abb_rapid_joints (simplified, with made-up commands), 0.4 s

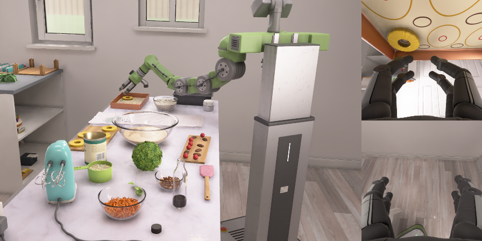R joints 25 -18 96 81 116 153 -155, 479 -381 1150, 64 -30 -71, -42 -91 0, 126, tips 18 -74 147, 18 74 147, -18 74 147, -18 -74 147. L joints 20 54 10 51 130 93 93, 744 539 980, 40 54 -74, -80 59 0, 33, tips 18 25 146, 18 -25 147, -18 -24 147, -18 24 147. Torso joints 628. Base. Camera -1472 1184 1519, 86 -40 -30, -42 -91 3
T_ROB_R: MoveAbsJ [25.0,-18.0,96.4,81.4,115.5,153.4,-154.7], v10, fine, tool0;
T_ROB_R: g_MoveTo 126.1;
T_ROB_R: Set_thumb [18.4,-73.9,146.7];
T_ROB_R: Set_index [18.4,73.6,146.7];
T_ROB_R: Set_middle [-18.4,73.6,146.7];
T_ROB_R: Set_ring [-18.4,-73.7,146.7];
T_ROB_L: MoveAbsJ [20.1,54.2,9.7,50.5,129.8,92.9,93.2], v10, fine, tool0;
T_ROB_L: g_MoveTo 33.5;
T_ROB_L: Set_thumb [18.4,24.7,146.3];
T_ROB_L: Set_index [18.4,-24.8,146.8];
T_ROB_L: Set_middle [-18.4,-23.8,146.5];
T_ROB_L: Set_ring [-18.4,23.7,146.5];
Set_torso [627.5];
Set_base [0.0,0.0,0.0];

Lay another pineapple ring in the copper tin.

T_ROB_R: MoveAbsJ [25.0,-17.9,96.3,81.4,115.6,153.4,-154.7], v10, fine, tool0;
T_ROB_L: MoveAbsJ [26.8,43.6,21.2,61.4,122.6,112.7,79.4], v300, fine, tool0;
T_ROB_L: g_MoveTo 33.3;
T_ROB_L: Set_thumb [18.4,24.8,146.3];
T_ROB_L: Set_index [18.4,-24.4,146.8];
T_ROB_L: Set_middle [-18.4,-24.7,146.5];
T_ROB_L: Set_ring [-18.4,24.7,146.5];
Set_base [-0.2,0.0,0.0];
